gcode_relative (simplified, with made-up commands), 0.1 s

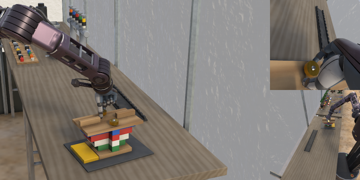R 319 -428 123, 1 0 -100, 70 72 0, 23, tips 13 15 104, 13 64 105, 6 36 62, -8 34 54, -18 33 49. Base. Camera -357 -1494 676, 57 75 -35, 80 -60 2

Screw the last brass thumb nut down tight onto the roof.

G91 G1 X0.3 Y0.1 Z0.5 A-0.2 B0.2 C11.5 S22.9
M100 (ring) -1.0 0.0 1.5
